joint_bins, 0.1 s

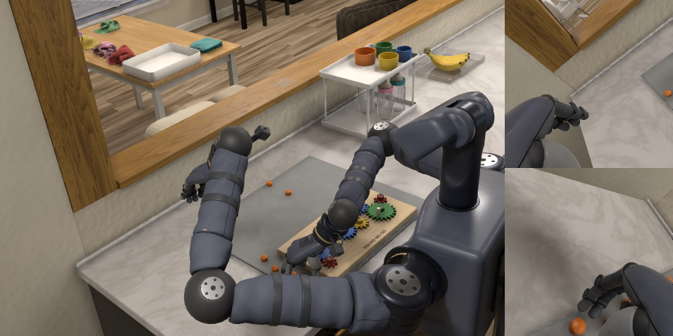R joints 84 26 -99 126 -138 73 -102, 413 22 36, 0 0 -100, 85 53 0, 25, tips 15 26 124, 24 66 125, 6 67 125, -10 40 66, -22 39 60. L joints 103 43 -68 104 77 -95 51, 540 159 320, 0 0 -100, -99 13 0, 96, tips 15 12 123, 21 -106 124, 4 -106 125, -13 -107 122, -28 -104 102. Torso joints 722. Base. Camera -274 998 1109, 55 -66 -52, -80 -59 -10

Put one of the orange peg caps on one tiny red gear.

127 127 127 127 126 128 129 49 128 128 128 128 127 128 128 127 128 128 128 128 128 128 128 128 128 128 128 128 128 128 255 128 128 128 128 128 128 128 128 128 128 128 128 128 128 128 128 128 128 128
